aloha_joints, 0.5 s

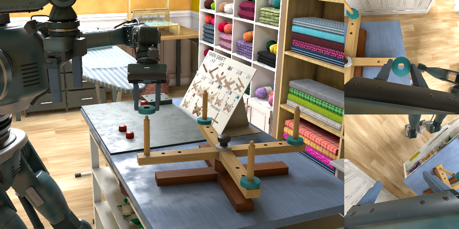R joints -7 127 28 109 -50 93 -148, 353 -326 360, 0 0 -100, 0 100 0, 110. L joints 95 23 -84 95 -80 67 -9, 468 -50 237, 8 -50 -86, -99 -17 1, 48. Torso joints 396. Base. Camera 744 -1241 634, -16 93 -33, 99 17 0
[1.656, 0.399, -1.474, 1.650, -1.396, 1.173, -0.152, 0.44, -0.129, 2.209, 0.492, 1.911, -0.869, 1.621, -2.579, 1.00, 0.396, 0.000, 0.000, 0.000]

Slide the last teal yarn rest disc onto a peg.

[1.638, 0.347, -1.497, 1.619, -1.438, 1.146, -0.137, 0.35, -0.128, 2.208, 0.491, 1.911, -0.869, 1.621, -2.579, 1.00, 0.396, 0.000, 0.000, 0.000]
